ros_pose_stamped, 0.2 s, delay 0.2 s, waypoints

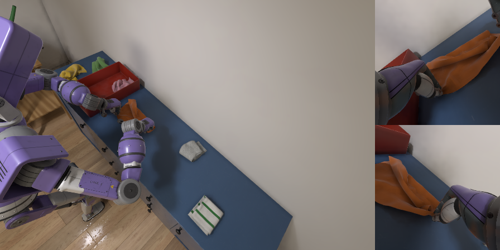R 527 -176 42, 3 0 -100, 99 14 3, 0, tips 15 38 126, 17 51 125, 6 45 63, -10 43 56. L 488 46 16, 4 0 -100, -100 -7 -4, 0, tips 14 -39 125, 16 -52 126, 6 -44 65, -10 -41 57. Base. Camera 180 -614 1000, 49 26 -83, 67 -73 16
right_pose: {position: {x: 0.5274, y: -0.1759, z: 0.0420}, orientation: {x: 0.656, y: 0.754, z: 0.009, w: 0.012}}
right_gripper: {position: 0.0000}
right_thumb: {thumb_x: 0.0146, thumb_y: 0.0381, thumb_z: 0.1255}
right_index: {index_x: 0.0170, index_y: 0.0506, index_z: 0.1254}
right_middle: {middle_x: 0.0061, middle_y: 0.0446, middle_z: 0.0626}
right_ring: {ring_x: -0.0098, ring_y: 0.0429, ring_z: 0.0555}
left_pose: {position: {x: 0.4883, y: 0.0461, z: 0.0159}, orientation: {x: -0.730, y: 0.683, z: -0.014, w: 0.013}}
left_gripper: {position: 0.0000}
left_thumb: {thumb_x: 0.0143, thumb_y: -0.0391, thumb_z: 0.1253}
left_index: {index_x: 0.0165, index_y: -0.0519, index_z: 0.1257}
left_middle: {middle_x: 0.0060, middle_y: -0.0440, middle_z: 0.0648}
left_ring: {ring_x: -0.0100, ring_y: -0.0412, ring_z: 0.0574}
base: {forward: 0.0000, left: 0.0000, turn_left: 0.000}

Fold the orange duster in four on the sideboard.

right_pose: {position: {x: 0.5284, y: -0.1766, z: 0.0426}, orientation: {x: 0.656, y: 0.754, z: 0.009, w: 0.011}}
right_gripper: {position: 0.0007}
right_thumb: {thumb_x: 0.0194, thumb_y: 0.0775, thumb_z: 0.1049}
right_index: {index_x: 0.0236, index_y: 0.0165, index_z: 0.1045}
right_middle: {middle_x: 0.0061, middle_y: 0.0446, middle_z: 0.0630}
right_ring: {ring_x: -0.0098, ring_y: 0.0413, ring_z: 0.0565}
left_pose: {position: {x: 0.4883, y: 0.0461, z: 0.0159}, orientation: {x: -0.730, y: 0.683, z: -0.017, w: 0.017}}
left_gripper: {position: 0.0004}
left_thumb: {thumb_x: 0.0155, thumb_y: -0.0533, thumb_z: 0.1207}
left_index: {index_x: 0.0186, index_y: -0.0385, index_z: 0.1205}
left_middle: {middle_x: 0.0060, middle_y: -0.0450, middle_z: 0.0624}
left_ring: {ring_x: -0.0100, ring_y: -0.0436, ring_z: 0.0556}
